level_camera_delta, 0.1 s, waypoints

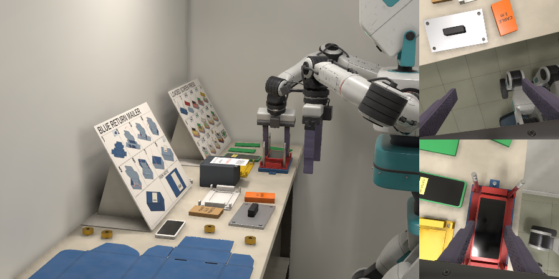R 246 508 2038, 7 96 29, 97 0 -23, 58. L 286 413 1547, 0 100 0, 31 0 95, 128. Base. Camera 561, 0 22 97, 100 -1 0

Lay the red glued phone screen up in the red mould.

R500502500500500500492 L500501500
